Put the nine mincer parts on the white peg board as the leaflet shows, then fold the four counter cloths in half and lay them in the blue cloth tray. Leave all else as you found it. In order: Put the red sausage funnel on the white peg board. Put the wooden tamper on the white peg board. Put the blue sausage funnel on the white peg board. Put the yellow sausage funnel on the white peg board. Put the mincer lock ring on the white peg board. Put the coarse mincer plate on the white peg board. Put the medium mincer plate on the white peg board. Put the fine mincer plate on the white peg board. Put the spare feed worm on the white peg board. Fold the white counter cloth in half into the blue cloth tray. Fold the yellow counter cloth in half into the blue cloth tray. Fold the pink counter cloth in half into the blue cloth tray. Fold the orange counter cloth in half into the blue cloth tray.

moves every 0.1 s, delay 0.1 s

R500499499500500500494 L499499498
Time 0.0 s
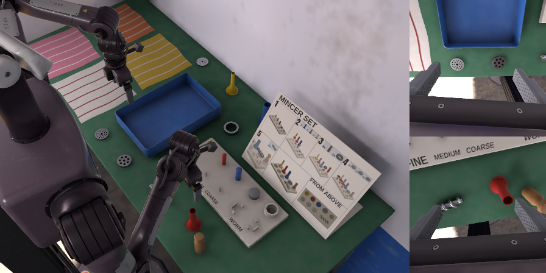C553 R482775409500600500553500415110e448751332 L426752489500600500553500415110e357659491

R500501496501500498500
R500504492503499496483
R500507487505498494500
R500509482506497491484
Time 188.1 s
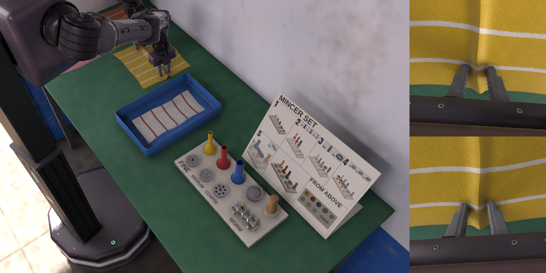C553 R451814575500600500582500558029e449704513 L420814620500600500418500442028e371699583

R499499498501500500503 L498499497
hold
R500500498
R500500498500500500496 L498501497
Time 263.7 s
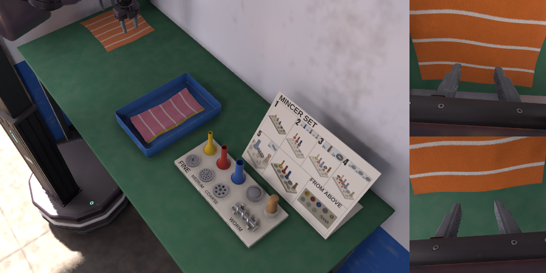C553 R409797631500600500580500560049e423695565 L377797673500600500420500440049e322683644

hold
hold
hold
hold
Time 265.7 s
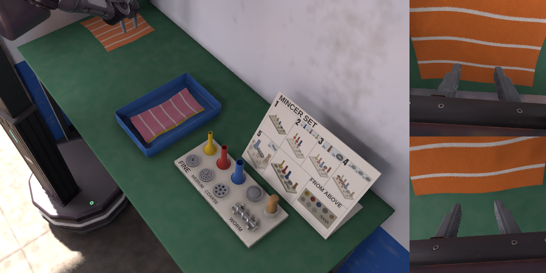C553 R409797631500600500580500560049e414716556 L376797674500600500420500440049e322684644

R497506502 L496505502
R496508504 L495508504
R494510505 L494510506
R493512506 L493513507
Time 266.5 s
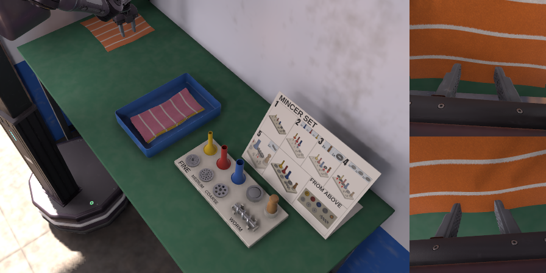C553 R405808636500600500580500560049e407716561 L372808679500600500420500440049e325692640

R498512500 L498512500
R499509499 L498508498
R499505498 L498504498
R499501498500500500500
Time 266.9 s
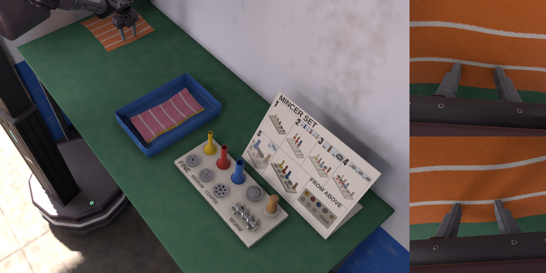C553 R404813637500600500580500560049e404715563 L372813680500600500420500440049e330700632

hold
hold
hold
hold
hold
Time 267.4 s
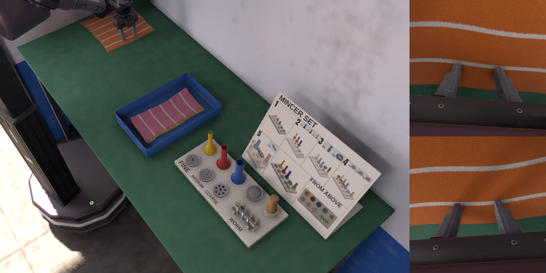C553 R404814637500600500580500560049e403714564 L372814681500600500420500440049e331701631

hold
R499498497
hold
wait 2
R499499498 L497499497
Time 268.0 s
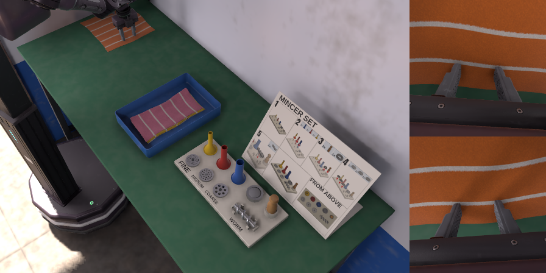C553 R404814637500600500580500560049e403715564 L372814681500600500420500440049e331701631

R499500498
L498499496
L498500497
R500499497 L498500496
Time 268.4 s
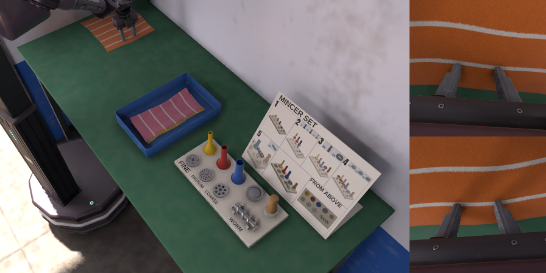C553 R404814637500600500580500560049e403714564 L372814681500600500420500440049e331702630

R500500497 L498500496
hold
R499500499
hold
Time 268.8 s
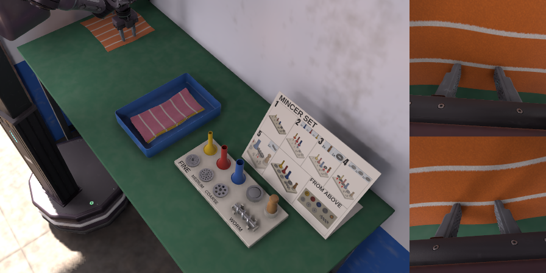C553 R404814637500600500580500560049e403714564 L372814681500600500420500440049e332703628

hold
hold
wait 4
R499500499500500500491 L498501496500500500491
hold
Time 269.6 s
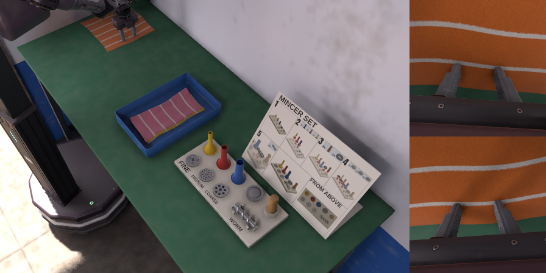C553 R404814637500600500580500560049e403714565 L372814681500600500420500440049e332703628

L498500496
hold
hold
R500500498501500500503
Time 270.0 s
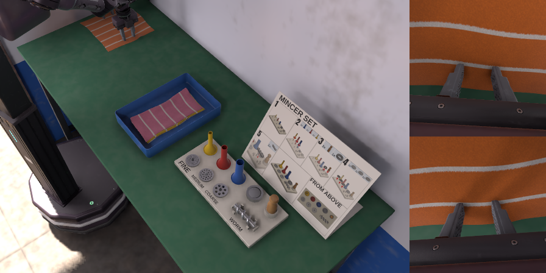C553 R404814637500600500580500560041e402714565 L372814681500600500420500440041e332703628

R500500497501500500495 L497500497500500500495
hold
hold
R500501498
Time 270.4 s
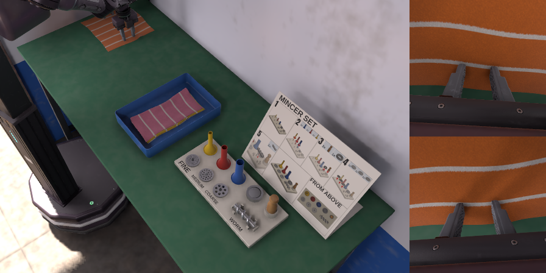C553 R404814637500600500580500560040e403714564 L372814681500600500420500440037e332703628

hold
hold
R500501498500500500493 L497501497500500500492
hold
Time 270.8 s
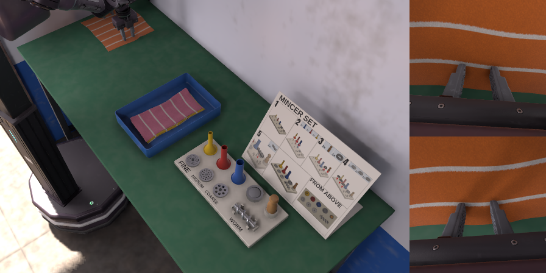C553 R404814637500600500580500560030e402714565 L372814681500600500420500440037e332704628

hold
hold
L497500496
hold
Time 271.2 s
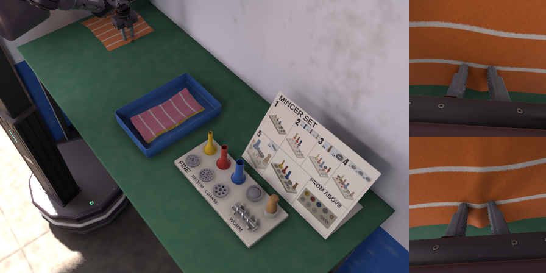C553 R404814637500600500580500560030e402714565 L372814681500600500420500440029e332704628

R500501498500500500493 L497500497500500500494
L497501497
R500500498
R500500498501500500504
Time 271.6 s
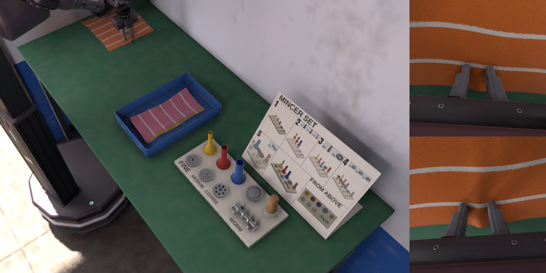C553 R404814637500600500580500560030e402714565 L372814681500600500420500440024e332704628

L497500497
R501501498
R501501498500500500493 L497500497500500500493
hold
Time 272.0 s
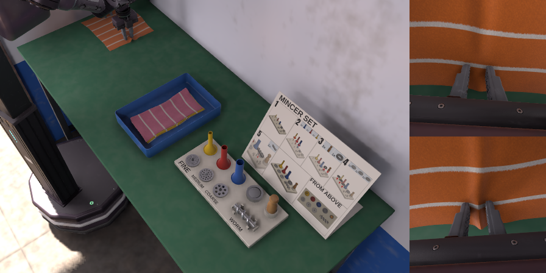C553 R404814637500600500580500560024e403714565 L372814681500600500420500440023e332704628

hold
hold
R500501497 L497501496
hold
R500501497500500500493 L497500496500500500494
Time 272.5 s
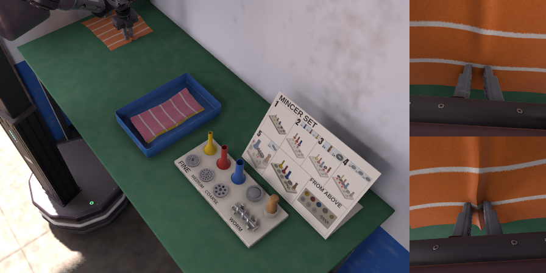C553 R404814637500600500580500560017e403714565 L372814681500600500420500440017e332704628

hold
R500502497
hold
R500501497500500500497 L497501497500500500496
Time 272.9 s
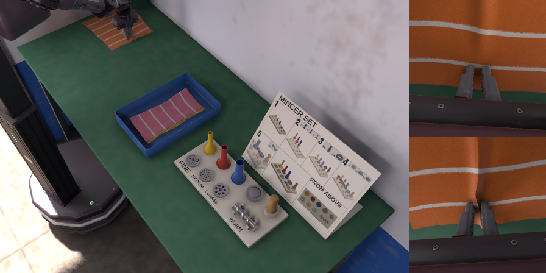C553 R404814637500600500580500560010e403714565 L372814681500600500420500440011e332703628

R500501497500500500497
L497501496500500500503
L497500496
R500501496499500500495 L497500496500500500495
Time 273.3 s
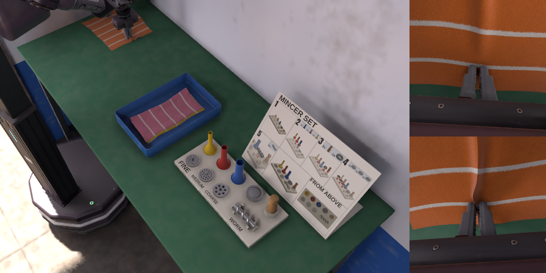C553 R404814637500600501580500560006e403714565 L372814681500600501420500440005e332704628

hold
hold
R499502496
hold
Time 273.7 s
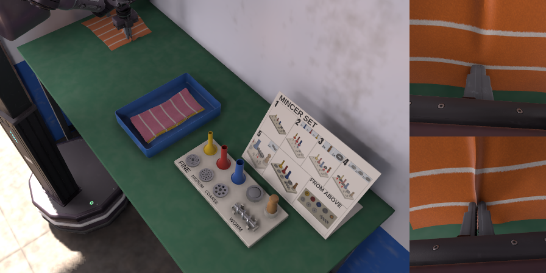C553 R404814637500600500580500560002e402714565 L372814681500600501420500440000e332703628

R499501496
L497501496
hold
hold
L497500496
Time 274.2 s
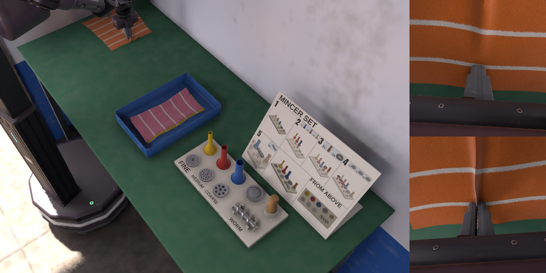C553 R404814637500600500580500560002e402714565 L372814681500600501420500440000e332703628

hold
hold
L497496497
L497494497500500500540
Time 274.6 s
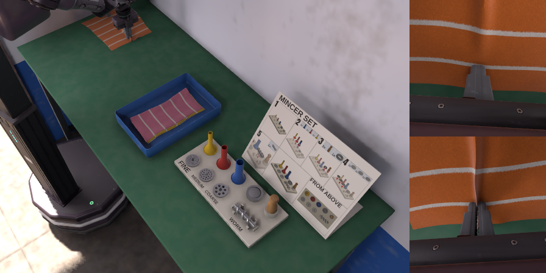C553 R404814637500600500580500560002e402714565 L372814681500600501420500440000e332703628

L497494497500500500540
L497496496500500499540
L497497497500500499540
L498498497500500500540
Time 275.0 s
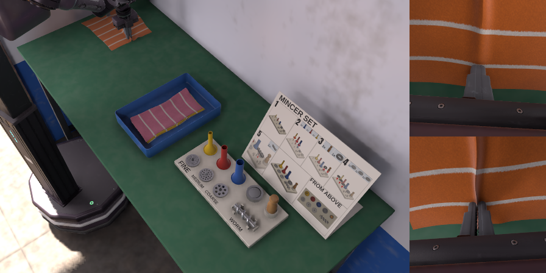C553 R404814637500600500580500560002e402714565 L372813680500600501420500440000e330701632

L498498497500500500540
L498498497500500500528
hold
L498498496
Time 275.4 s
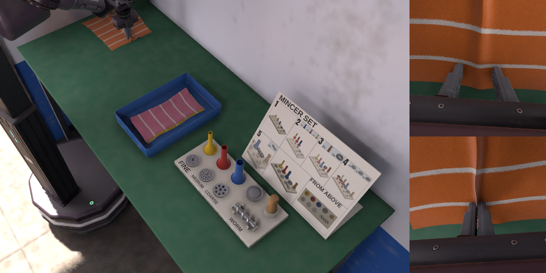C553 R404814637500600500580500560002e402714565 L372813681500600500420500440050e330701631

hold
hold
L498499497
L498500497
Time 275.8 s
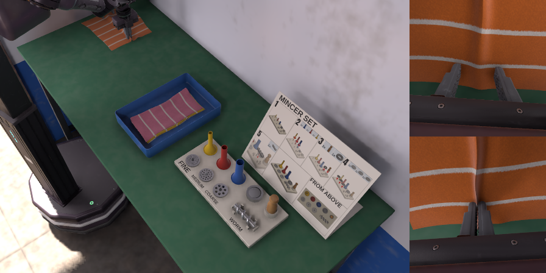C553 R404814637500600500580500560002e402714565 L372813680500600500420500440050e330701631

hold
hold
hold
hold
L497498497
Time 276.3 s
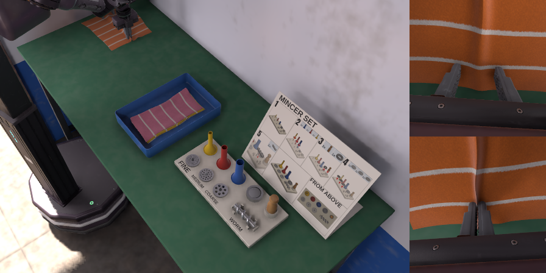C553 R404814637500600500580500560002e402714565 L372814680500600500420500440050e331702630

L497499497
L498500497
hold
L498500497500500500500
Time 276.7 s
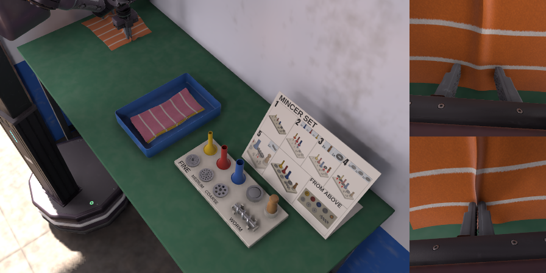C553 R404814637500600500580500560002e402714565 L372814681500600500420500440050e332703629

hold
hold
hold
L498501497
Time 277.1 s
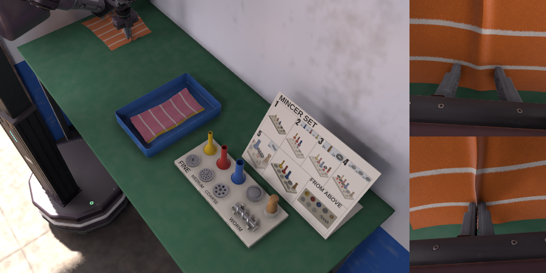C553 R404814637500600500580500560002e402714565 L372814681500600500420500440050e332704628

hold
hold
L498500497
hold
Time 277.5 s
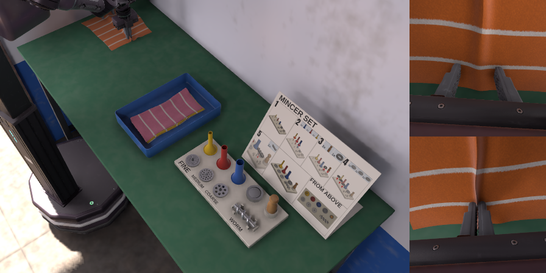C553 R404814637500600500580500560002e402714565 L372814681500600500420500440050e332704627

hold
hold
hold
L498500497500500500490
L498500497500500500490
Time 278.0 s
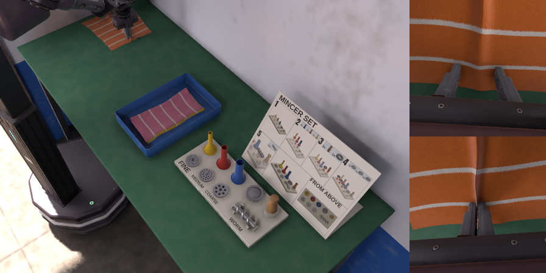C553 R404814637500600500580500560002e402714565 L372814681500600500420500440050e332704628

L498501497500500500490
hold
L498500496
hold
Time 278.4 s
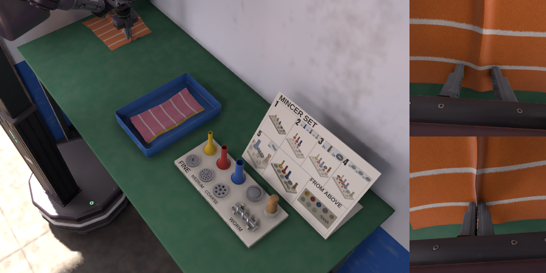C553 R404814637500600500580500560002e402714565 L372814681500600500420500440041e333704627

L497500496500500500495
hold
hold
L497501496
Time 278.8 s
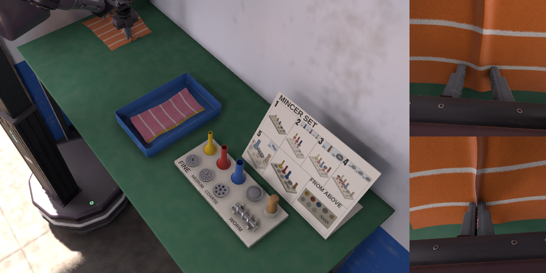C553 R404814637500600500580500560002e402714565 L372814681500600501420500440037e332704627

L497501496500500500492
hold
hold
hold
L496501495499500500493
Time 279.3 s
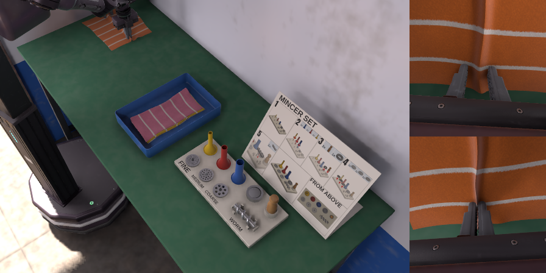C553 R404814637500600500580500560002e402714565 L373814681500600501420500440030e333704627

hold
L496500496500500500500
hold
L497501496500500500493
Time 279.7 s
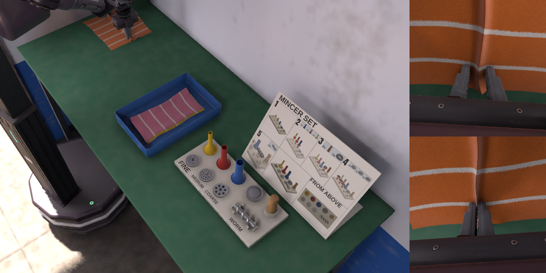C553 R404814637500600500580500560002e402714565 L372814681500600500420500440023e332704627

hold
hold
hold
L496501495500500500493
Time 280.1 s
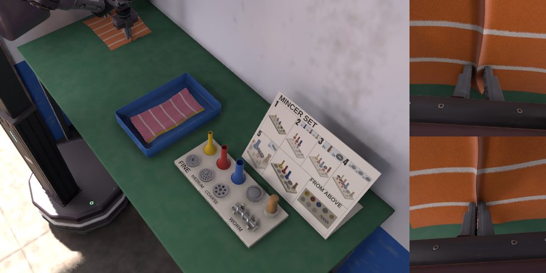C553 R404814637500600500580500560002e402714565 L372814681500600501420500440017e332704627

hold
L497501496
hold
L497501496500500500496
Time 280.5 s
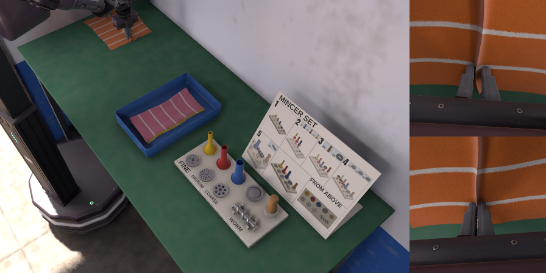C553 R404814637500600500580500560002e402714565 L372814681500600501420500440011e332704627

hold
L497501496500500500503
hold
L497501496499500500495
hold
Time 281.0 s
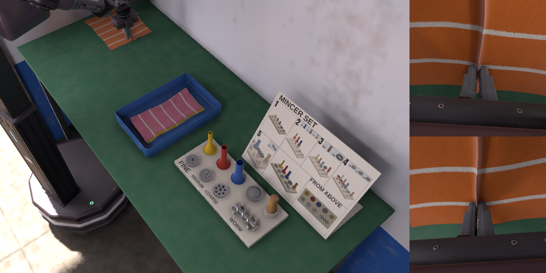C553 R404814637500600500580500560002e402714565 L372814681500600501420500440005e333704627

hold
hold
hold
hold
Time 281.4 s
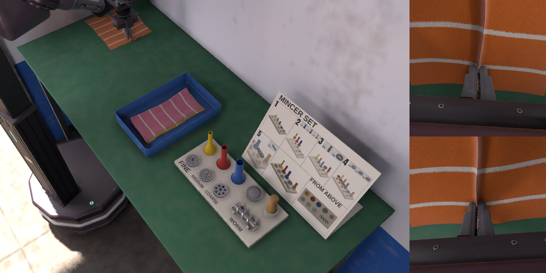C553 R404814637500600500580500560002e402714565 L372814681500600500420500440003e333704627

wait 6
R500497496 L497498496
R501493495 L497494495
R501487496 L498487495
R501483496500501500500 L498481495501501500500
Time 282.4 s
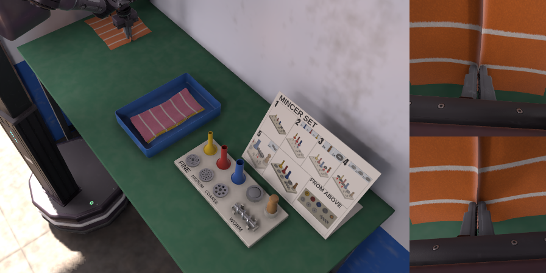C553 R404813637500600500580500560002e404715564 L373814680500600500420500440003e332703628

R502480495 L499477494
R502478496 L499476494500501500500
R502478496 L499477494499501500500
R504478495 L501477494
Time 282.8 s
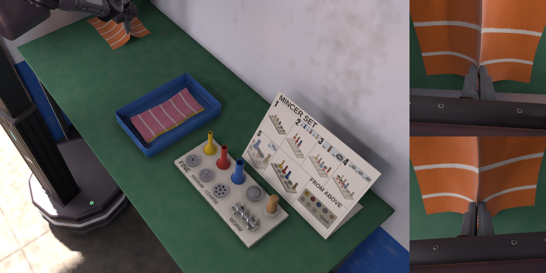C553 R405804636500600500581500559002e408716560 L373804679500600501419501441003e324694639

R506479494 L503478493
R507480494 L505479492500500500500e500486505
R508480493 L506480492
R509480493500499500500 L506480492500499500500
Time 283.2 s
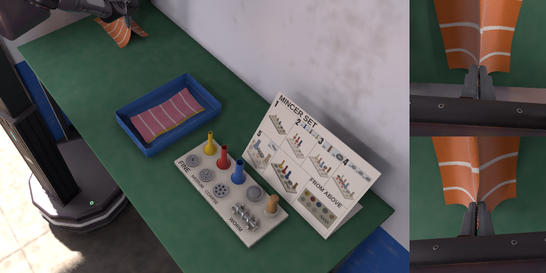C553 R408795634500600500581500559002e411716558 L375795677500600500419501441003e320687644

R509480494 L507481492500498500500
R509480495500499500500e516482506 L507481492
R507484496500498500500e527468509 L505484492
R507488494499499500500e525468508 L505487494500499500500
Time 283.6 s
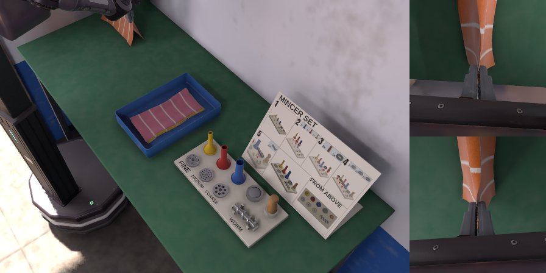C553 R412787633500600501580499561002e416713558 L379787675501600501420501440003e319682646

R506490493e515478504 L504490495
R504490495e509485503 L503491495
R503493496e507488503 L502492496
R501496497500499500500 L500496497
